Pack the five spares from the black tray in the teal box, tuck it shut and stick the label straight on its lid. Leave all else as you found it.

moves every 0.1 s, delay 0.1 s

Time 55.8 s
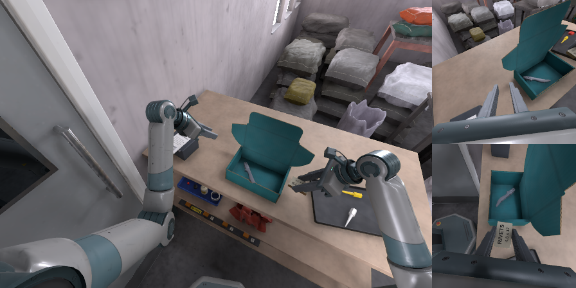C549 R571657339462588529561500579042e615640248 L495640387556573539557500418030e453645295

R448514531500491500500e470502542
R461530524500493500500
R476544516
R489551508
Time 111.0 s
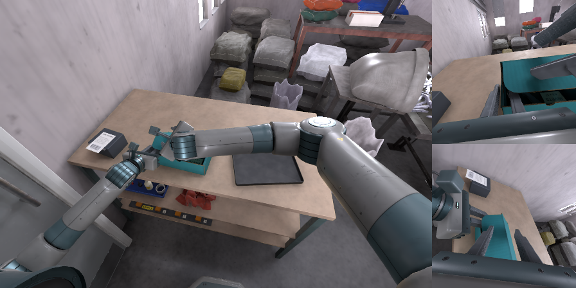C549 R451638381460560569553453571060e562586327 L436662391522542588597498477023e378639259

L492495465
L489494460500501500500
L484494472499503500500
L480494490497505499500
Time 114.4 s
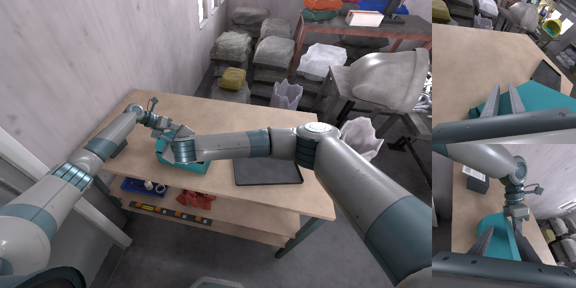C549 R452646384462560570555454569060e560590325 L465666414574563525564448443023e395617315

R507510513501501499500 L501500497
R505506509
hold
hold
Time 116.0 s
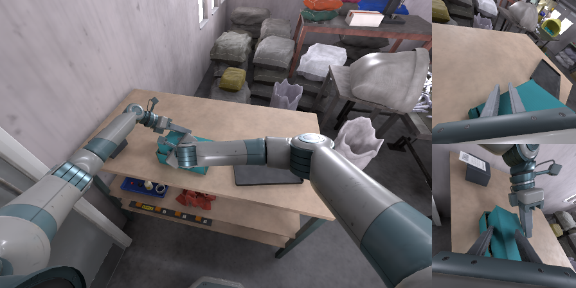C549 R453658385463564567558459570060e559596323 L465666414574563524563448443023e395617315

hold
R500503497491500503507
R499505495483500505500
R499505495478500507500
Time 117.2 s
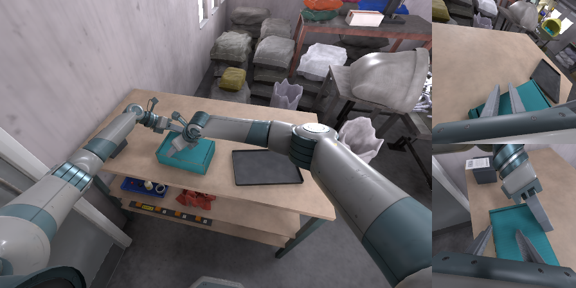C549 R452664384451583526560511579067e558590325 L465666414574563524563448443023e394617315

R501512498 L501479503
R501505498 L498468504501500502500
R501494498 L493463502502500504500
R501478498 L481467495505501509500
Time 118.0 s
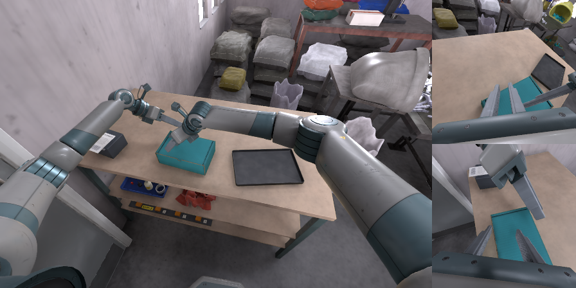C549 R455652383450583527562511578067e564583327 L452650410560574530571469436023e379607311

R552488500508507501500 L455486479512504521500
R561493500509508501500 L455486480511504521500
R563495499509509502500 L455486480511504521500
R557495498509508502500 L455487480511504521500
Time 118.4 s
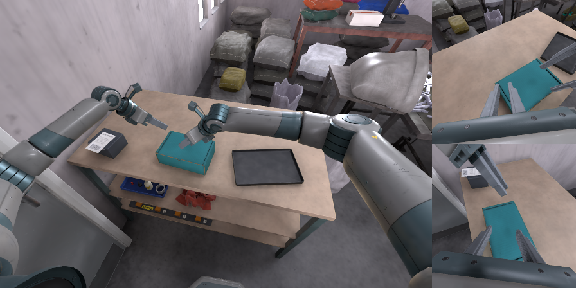C549 R471649384452579538567505574067e578583325 L438646404544581538572493431023e369601305

R548495498508507501500e543505485 L454489479512504521500
R535495498506505501500e529503489 L454492480512504521500
R524497499 L453495480511504521500
R513499499502502500500 L454499480511504521500
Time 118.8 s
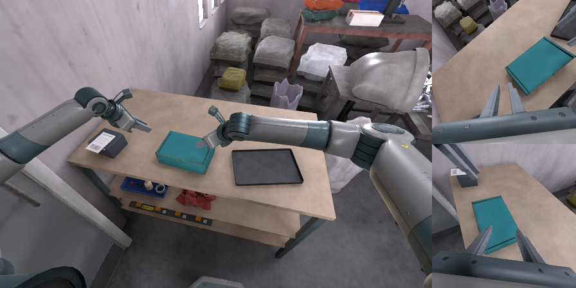C549 R487648384454575549573500568067e596585319 L420643397523584549566524429023e355592295

L455503481511503521500
L456507481512503521500
R502499499500500500500 L456510481512503521500
L457514481512504521500
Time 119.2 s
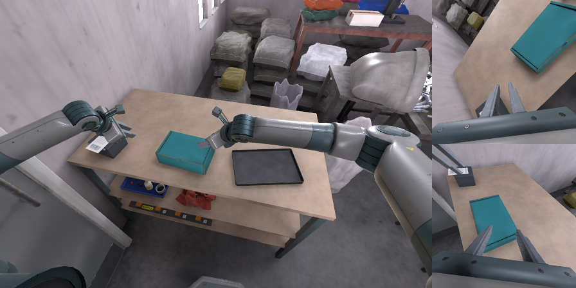C549 R489648384455574550574499568067e597586319 L406644392507581559556546431023e349588287

L458517481511504521500
L459518481511504522500
L459518482512503522500
L459519481512503521500
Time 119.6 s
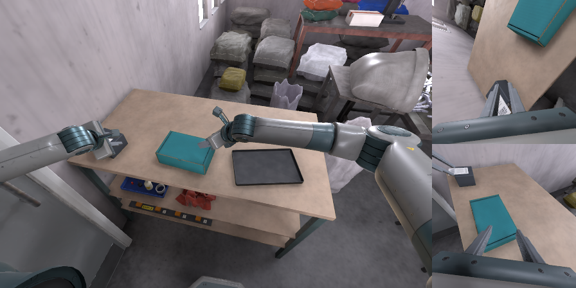C549 R489648384455574549574500568067e598586319 L392650386491572569539567436023e344584278

L459519481512504521500
L460518481512504521500
L460517482512504522500
L461517482512503522500
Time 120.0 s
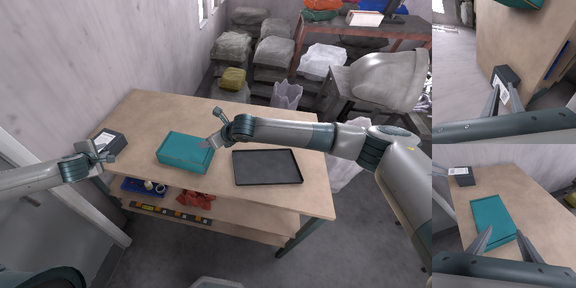C549 R489648384455574549574500568067e598586319 L378657380478557579518582446023e341582270

L464515484512503521500
L472511490511503519500
L481506496509503517500
L489502501507502513500
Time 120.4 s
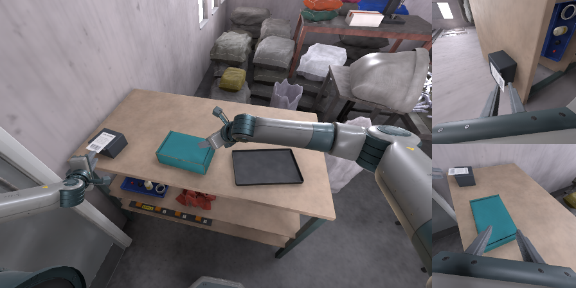C549 R489648384455574549574500568067e598586319 L365663376469538587493591458023e341587265

L495499503505501509500
L498498502503501505500
hold
hold
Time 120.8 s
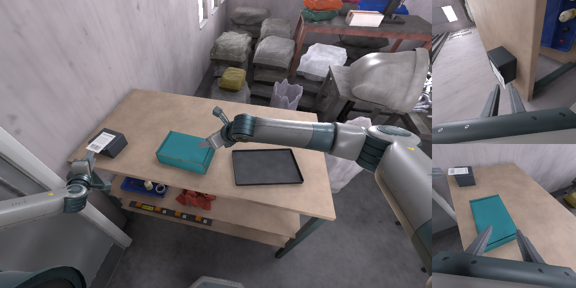C549 R489648384455574549574500568067e598586319 L364663376468532589485591462023e342590264

hold
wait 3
L498499506500500500507
L495501514
L492502522
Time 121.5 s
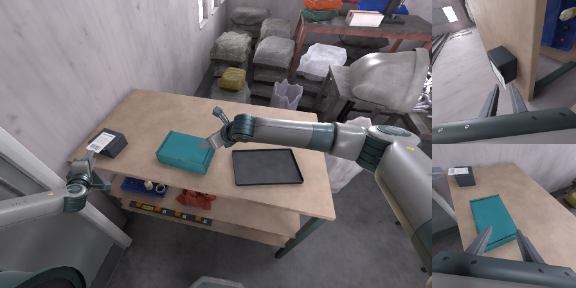C549 R489648384455574549574500568067e598586319 L363663378468532589485591462030e342590264

L492503525
L492501523
L494501517
L497499509
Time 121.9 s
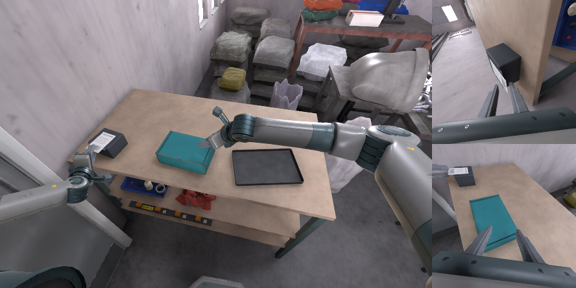C549 R489648384455574549574500568067e598586319 L360664387468532589485591462030e344594267

hold
hold
hold
L500499499500499500470
hold
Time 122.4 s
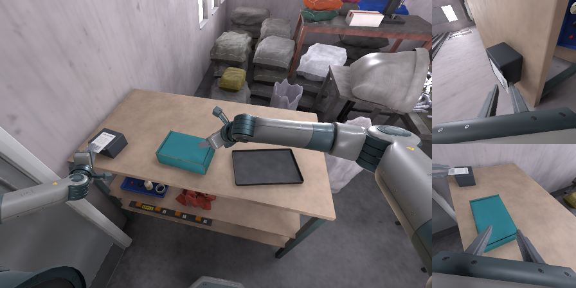C549 R489648384455574549574500568067e598586319 L359664388468532589485591462030e345594268

hold
hold
hold
hold
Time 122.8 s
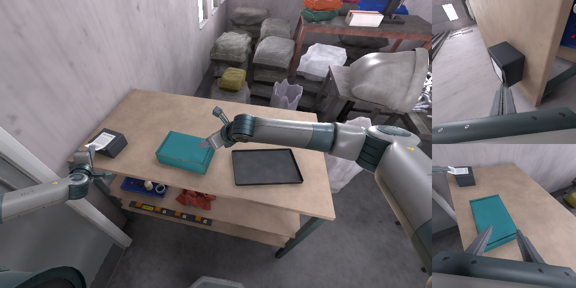C548 R489648384455574549574500568067e597586319 L359663388467531589486592463000e344595268

hold
hold
R500499499500500500460 L501496498
R500499499500500500460 L501489498
R500499499500500500460 L501480498e493481503
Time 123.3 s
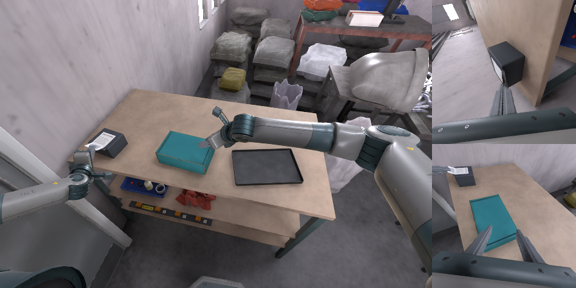C549 R489648384455574549574500568059e597586319 L359663388467531589486592463000e344595268

R501498498500500500487 L501471498
L501462497
L503456498
L512457499
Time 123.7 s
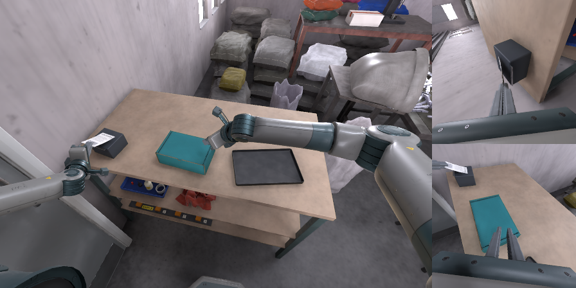C549 R489648384455575549574500568016e597586319 L359656388467532589486591462000e342587268

L524465499
L543479498
R501499499 L557489498501499500500
L568497498
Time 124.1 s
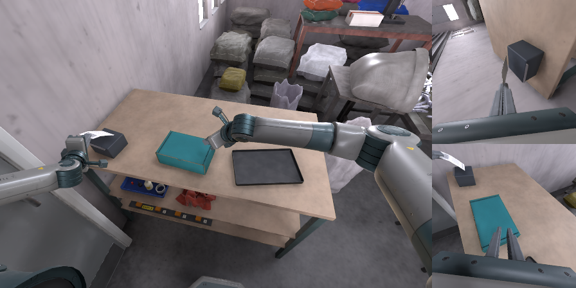C549 R489648384455575549574500568016e597586319 L366644388467532589486591462000e341582269

L572499497500498500500
L573500497
L573500497e540553527
L573500497501499501500e544551528
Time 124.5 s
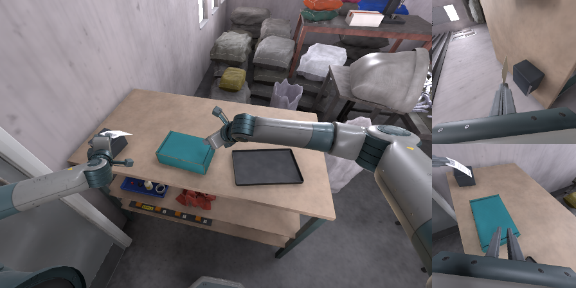C549 R489648384455575549574500568016e597586319 L392643387465532588486591461000e352604277

L572499498501499501500e549549529
L573500497e554548529
L572500497500498500500e557545529
L573500497
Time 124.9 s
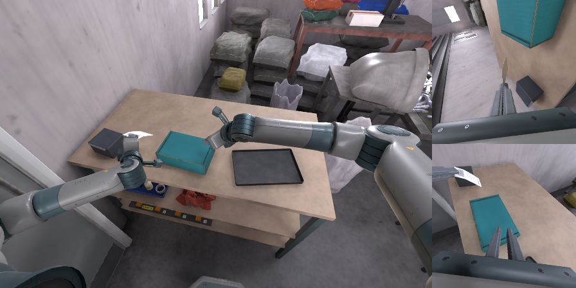C549 R489648384455575549574500568016e597586319 L413644386464532588486591462000e365616284

L572500498
L572500497501499500500
L572500497501499500500
L569501496e566523522
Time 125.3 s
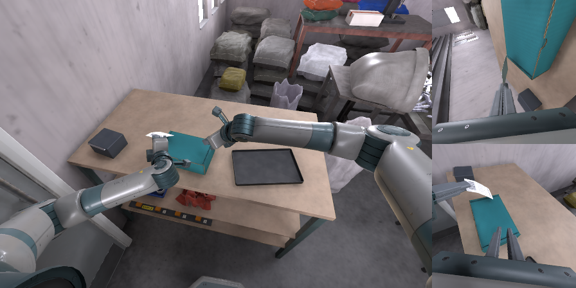C549 R488648384455575549574500568016e597586319 L441644386462532587487591461000e391632295

L563504497500499500500e561517519
L545513495
R500499500 L527522494
R496501507 L510527492
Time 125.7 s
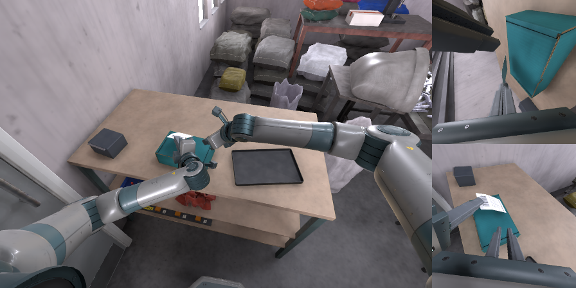C549 R488648384455575549574500568016e596586319 L460647385461531587487591461000e407638298

R490504517 L502527491
R481508532 L498525491
R474512542 L497525491
R467515539 L497522491
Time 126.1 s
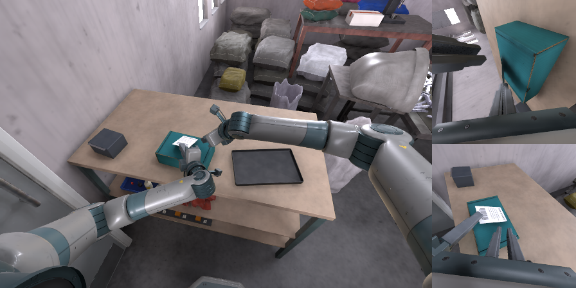C549 R485650390455575549573500568016e592586321 L461655383461531587487591461000e408640296

R463518528 L497517492
R461519514e452510506 L499510494
R463518505e457511503
R471514501e467509501
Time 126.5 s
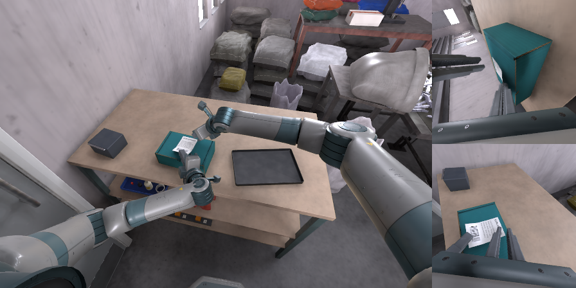C549 R472656401455575549573500568016e572588324 L460662380461531587488591461000e407642292

R480510499
R489505499
hold
hold
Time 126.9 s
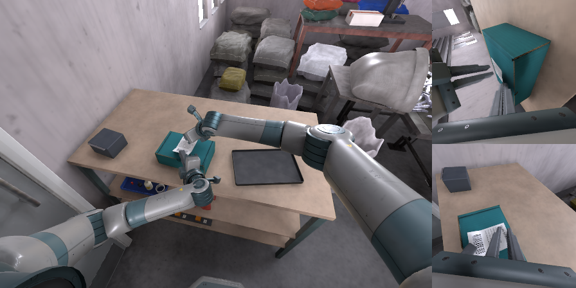C549 R465660401455575549573500568016e567590325 L461662380461532587488591461000e407642292

hold
hold
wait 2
R501505498
R500511497
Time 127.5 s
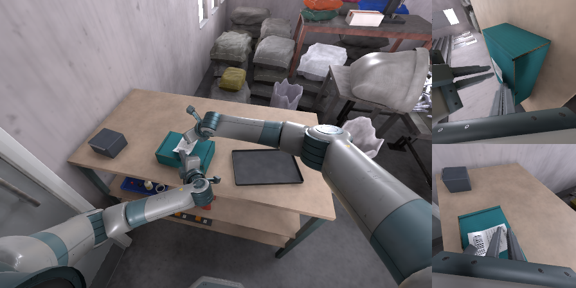C549 R465660401455575549574500568016e566590325 L461662380461532587488591461000e407642292

R500515497
R500514497
hold
R501508497
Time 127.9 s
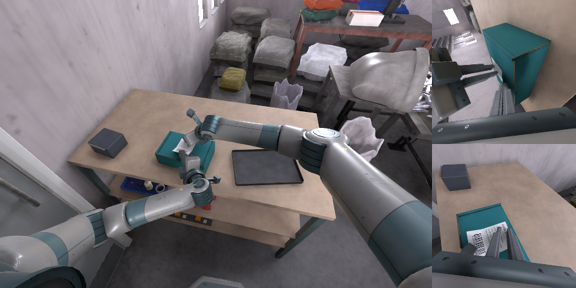C549 R465663401455574549573500568016e565593324 L460662380461531587488591461000e407642292

hold
hold
L501497499500500500512
L501495499
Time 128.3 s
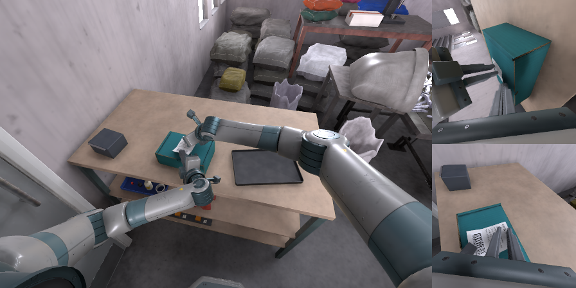C548 R465664401455574550573499568016e565594324 L460662380461531587488591461000e407642292

hold
L500496498
L498496491e496498500
L495496485
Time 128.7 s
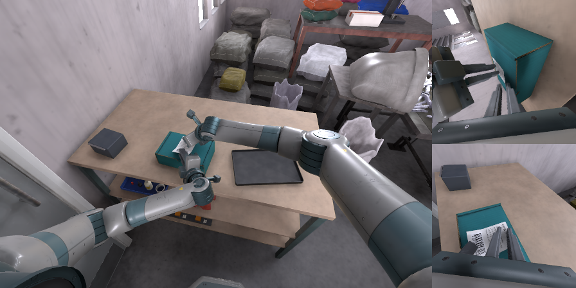C548 R464664401454574550573499568016e565594324 L460661380461531587488591461012e407642293

L489495481500501500500
R501506498 L482494481500504500500
R501500498 L470490487500509500500
R501493497 L459487494500513500500
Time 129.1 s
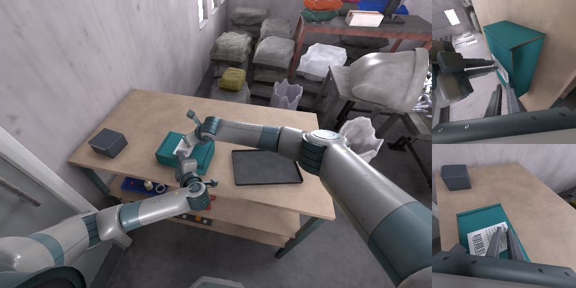C548 R464664401454574550573499568016e565594324 L457660375463532587487591461012e402641290

R499489492 L450483498500516500500
R496486485 L448482499500518500500e414444483
R493490474 L453482498501517500500e422440484
R492496467 L460485497500515500500
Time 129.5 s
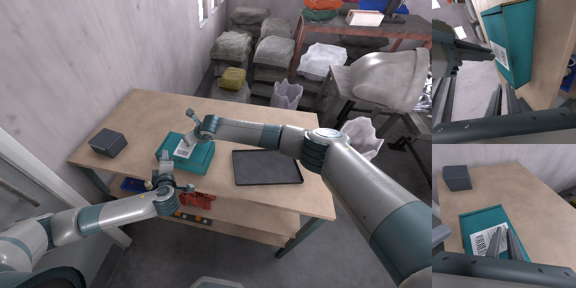C549 R464661398455574549574500568016e568592323 L440654373481532593480591465012e370623282

R493506472 L472490498500511500500
R496513483e498510496 L481492499500507500500
R499516492e496509496 L491496499
R500515496e496507497
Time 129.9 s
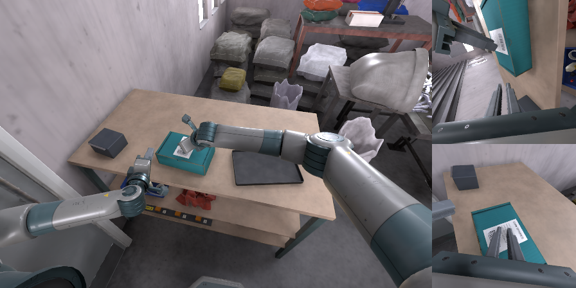C549 R462662391455574549574500568016e569595323 L431651373492532595476591467012e359613280

R500509498
R501507498
R501500498
R501491497
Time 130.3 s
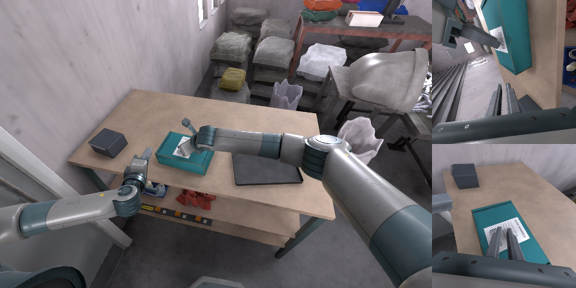C548 R461664391455574550574499568016e568597323 L430651373493531595476591468012e358611279

R499487491
R496486485
R496496481 L501497498
R497507484
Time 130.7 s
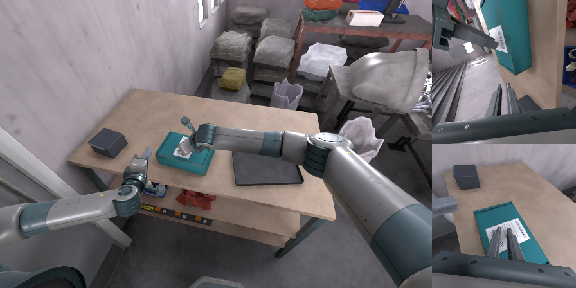C549 R461661388455574549574500568016e569595322 L430651373493532595476591468012e358611278

R499515490
R499516495
R500511498
R501507498
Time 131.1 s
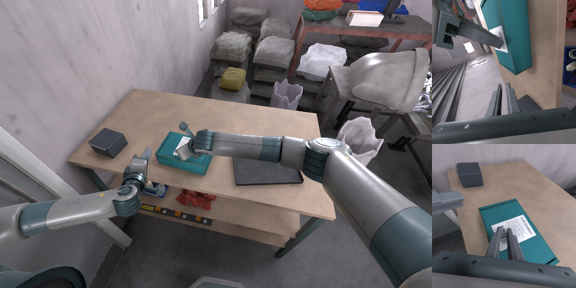C549 R460664384455574549573500568016e569599321 L430651373493532595476591468012e358611279

R501501498e499497501
R501494498e500492504
R501489498e502490504
R501485499e501490504
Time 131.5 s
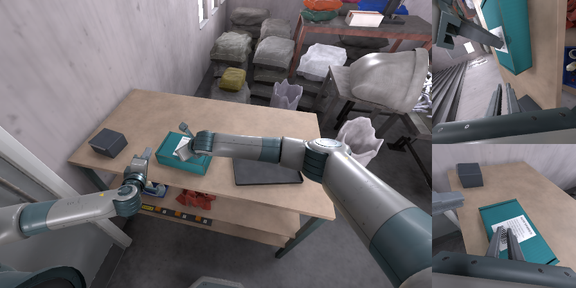C549 R460664384455574550574499568016e569598321 L430651373493532595476591468012e358611279

Re501494502
hold
hold
R501498499
